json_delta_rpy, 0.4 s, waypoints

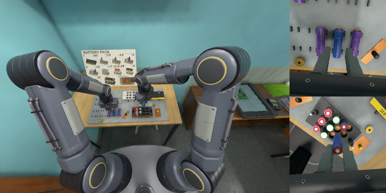R 419 -9 157, 0 0 -100, 72 -70 0, 17. L 426 215 60, 0 -1 -100, 2 -100 1, 28. Base. Camera 46 -1 742, 58 -2 -81, -3 -100 0

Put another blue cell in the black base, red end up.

{"right": {"position": {"x": -0.3, "y": 0.5, "z": -20.7}, "rotation": {"roll": 0.1, "pitch": 0.0, "yaw": 0.0}, "grip": 0.00}, "left": {"position": {"x": -0.1, "y": 0.2, "z": -11.8}, "rotation": {"roll": 0.1, "pitch": 0.0, "yaw": -0.2}}, "base": {"forward": -0.2, "left": -0.1, "turn_left": 0.0}}
